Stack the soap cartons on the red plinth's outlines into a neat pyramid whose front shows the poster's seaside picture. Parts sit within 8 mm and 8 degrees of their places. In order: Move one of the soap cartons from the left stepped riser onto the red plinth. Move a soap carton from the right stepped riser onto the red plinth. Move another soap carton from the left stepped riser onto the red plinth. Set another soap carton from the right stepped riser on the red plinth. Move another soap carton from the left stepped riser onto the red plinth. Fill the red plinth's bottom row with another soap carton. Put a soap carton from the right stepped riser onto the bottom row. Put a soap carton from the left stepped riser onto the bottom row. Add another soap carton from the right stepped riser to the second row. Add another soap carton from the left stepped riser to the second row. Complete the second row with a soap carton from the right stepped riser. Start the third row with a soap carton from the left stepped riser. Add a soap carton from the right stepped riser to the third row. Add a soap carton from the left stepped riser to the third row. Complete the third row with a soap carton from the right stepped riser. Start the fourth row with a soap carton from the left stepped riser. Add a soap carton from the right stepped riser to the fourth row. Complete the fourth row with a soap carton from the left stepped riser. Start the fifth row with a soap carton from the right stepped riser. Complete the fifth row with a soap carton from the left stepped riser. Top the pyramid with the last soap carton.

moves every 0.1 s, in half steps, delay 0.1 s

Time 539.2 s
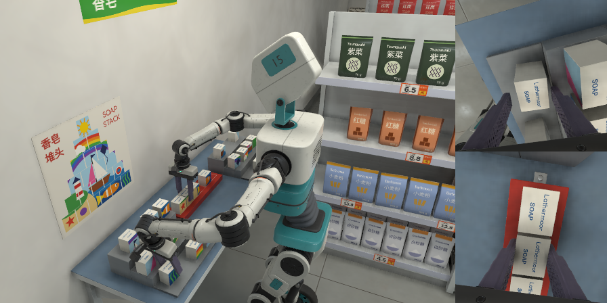C529 R443756598500600500410500544046e504677640 L439756490517595526416500554066e495673444

R500500500
hold
hold
R500496500 L500496500500500500493
R500478500 L500472500500500500504
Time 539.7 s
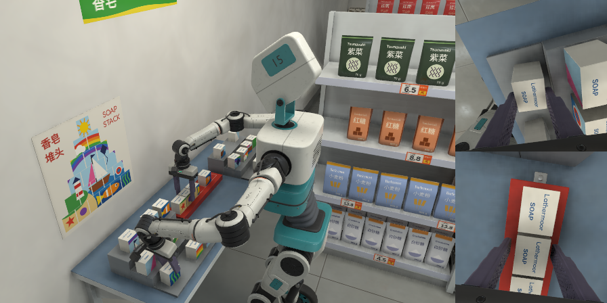C529 R443757598500600500410500544066e504677640 L439756490517595526416500554046e495673444

R501458502 L499442503
R508442512 L501420516
R516438523 L506412534
R529450540500502500500 L512420562
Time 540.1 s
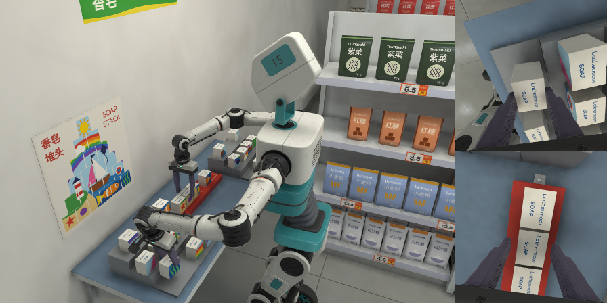C529 R444748599500600500410500544066e505673643 L439745491516595526416500554046e497672443

R543466558 L517434583502498499500
R549476570500502500500 L516442593
R552482574499502498500 L517446594500498500500
R552484574499502498500 L518458599e450508529
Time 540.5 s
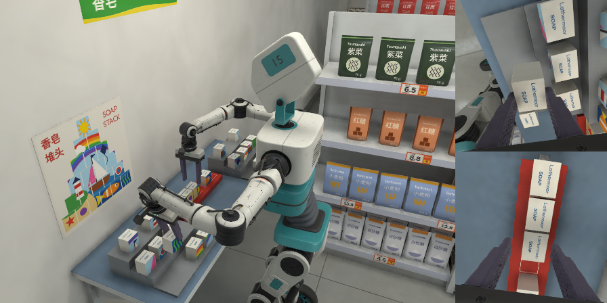C529 R452740611499600500411499545066e511667658 L442730507516595526415500553046e492673446

R552484574501502497500 L518472603502498499500
R552484574501502497500 L521488606e443506541
R553486573499502498500 L522498608502498499500e444506545
R554484574500502500500 L520502609
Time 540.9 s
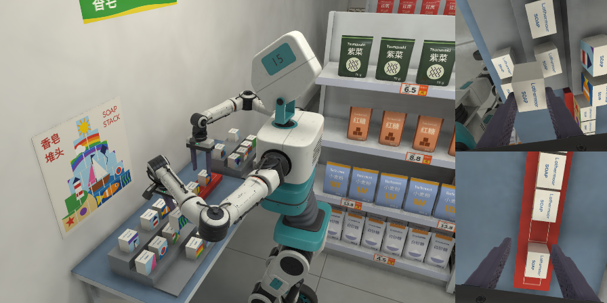C529 R463736627500600500411500546066e522664674 L447723530516595526414500552046e480675454

R554484574501504497500 L520504609500498500500
R552482574e564488546 L520506609500496500500
R552484574e567490542 L522506608
R552484574502502499500e570496540 L522504608503498501500
